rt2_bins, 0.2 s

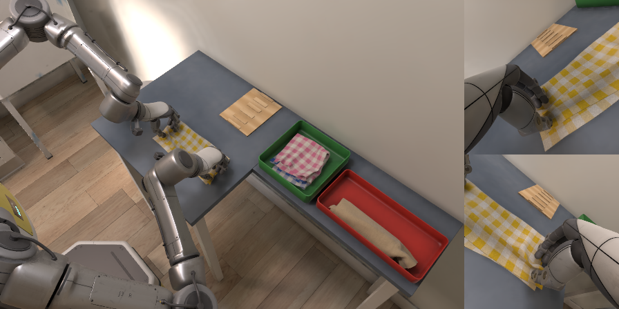R 598 -194 18, 6 2 -100, 99 10 6, 20, tips 15 31 134, 25 68 135, 7 68 135, -11 69 131. L 603 34 19, 5 -1 -100, -100 7 -5, 25, tips 15 -29 134, 25 -70 136, 7 -70 135, -11 -71 131. Base. Camera 293 -709 968, 34 45 -83, 73 -68 -7

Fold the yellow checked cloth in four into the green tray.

0 128 128 128 128 128 128 221 129 137 127 128 126 128 128 127 128 128 124 128 128 128 128 128 128 128 185 128 128 128 128 128 128 128 128 128 128 128 128 128 128 128
